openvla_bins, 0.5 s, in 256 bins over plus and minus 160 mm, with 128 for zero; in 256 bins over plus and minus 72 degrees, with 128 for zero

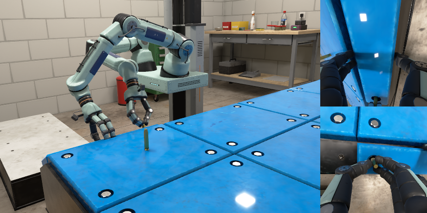R -82 70 1342, 27 92 -29, -83 7 -55, 3, tips 0 -15 177, 15 12 178, -15 9 177. L -235 145 1223, 47 86 -21, -44 43 79, 103, tips 0 64 176, 15 -63 178, -15 -61 177. Camera 483, -3 -96 -28

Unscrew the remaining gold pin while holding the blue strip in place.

127 128 129 106 54 151 0 128 131 127 128 127 128 128 126 127 128 128 128 128 128 128 147 128 128 128 128 128 128 128 128 128
